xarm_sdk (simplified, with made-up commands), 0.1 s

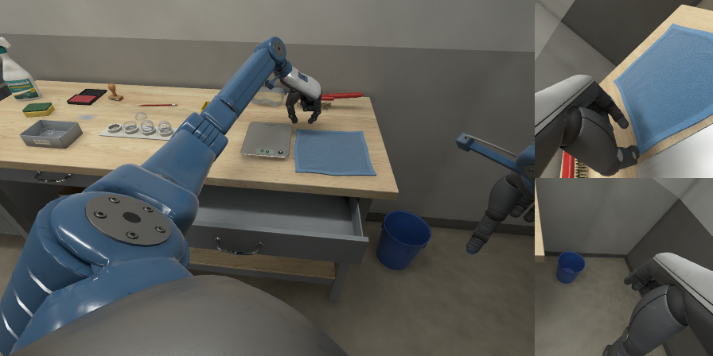R 701 83 1037, 0 0 -100, 100 0 0, 136, tips 21 -15 175, 30 148 177, 6 149 178, -18 150 173, -40 147 146. L 810 744 937, 11 10 -99, -74 67 -1, 21, tips 21 -35 176, 22 -93 178, 9 -62 105, -14 -57 94, -30 -56 84. Camera 112 71 1497, 46 59 -67, 79 -62 0
right.set_servo_cartesian([700.5, 83.0, 1036.9, -179.9, 0.2, 89.9])
right.set_gripper_position(850)
right.move_thumb(21.2, -15.5, 175.3)
right.move_index(29.9, 148.4, 177.0)
right.move_middle(5.6, 149.1, 178.0)
right.move_ring(-17.8, 149.7, 172.7)
right.move_little(-39.9, 147.0, 145.9)
left.set_servo_cartesian([809.6, 744.1, 937.3, -179.3, 8.7, -131.8])
left.set_gripper_position(131)
left.move_thumb(21.2, -35.4, 176.4)
left.move_index(21.7, -93.4, 178.0)
left.move_middle(8.8, -61.8, 104.8)
left.move_ring(-13.7, -57.4, 93.7)
left.move_little(-30.2, -55.8, 84.5)

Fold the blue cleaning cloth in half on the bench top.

right.set_servo_cartesian([699.8, 83.0, 1037.3, -179.9, 0.0, 90.0])
left.set_servo_cartesian([813.1, 746.1, 935.3, -179.4, 10.1, -132.4])
left.set_gripper_position(105)
left.move_thumb(21.2, -39.4, 175.4)
left.move_index(21.7, -89.5, 177.0)
left.move_middle(8.7, -61.9, 106.4)
left.move_ring(-13.7, -57.5, 93.6)
left.move_little(-29.6, -55.8, 85.0)
